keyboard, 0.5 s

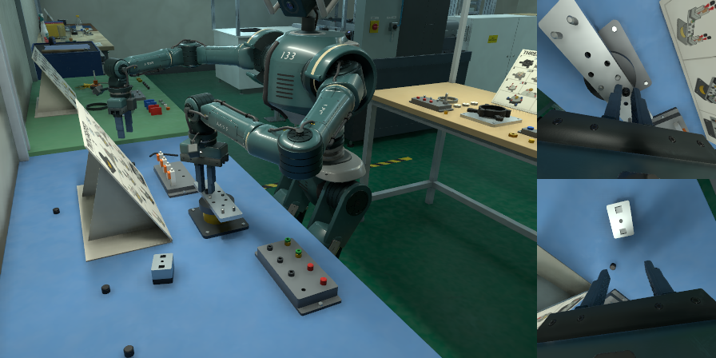R -478 450 1357, 0 100 -1, 9 1 100, 58. L -155 470 972, 0 100 0, -94 0 34, 17. Base. Camera 556, 0 42 91, 100 -1 0

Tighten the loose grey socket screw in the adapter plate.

L> q18
